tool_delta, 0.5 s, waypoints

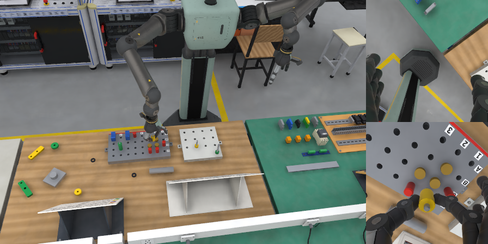R -111 1263 938, 0 100 0, 67 0 74, 15, tips 0 -17 144, 23 77 145, 0 15 146, -23 77 145. L 553 1025 1211, 0 100 0, -59 0 -81, 126, tips 0 76 145, 23 -74 147, 0 -74 147, -23 -74 147. Base. Camera 1379, 3 77 64, 100 -4 0

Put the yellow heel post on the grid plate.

R570429531500500500485t500521490i500500500m500468483r500500500 L500500500 B500500500
